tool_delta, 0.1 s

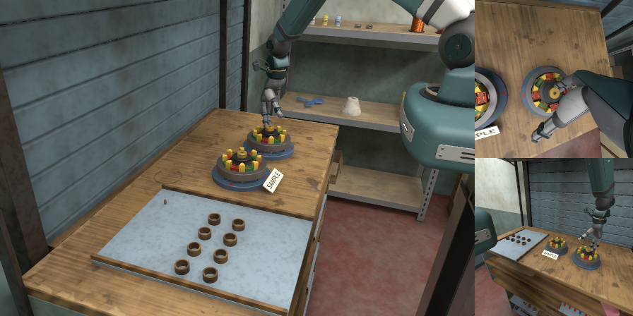R 129 450 1153, 19 80 -57, -26 60 76, 96, tips 15 -13 123, 21 105 124, 4 106 126. Base. Camera 571, 1 46 89, 100 -3 0

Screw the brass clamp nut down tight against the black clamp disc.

R514502499501534545500t500500500i499498501m501494500 B500500500
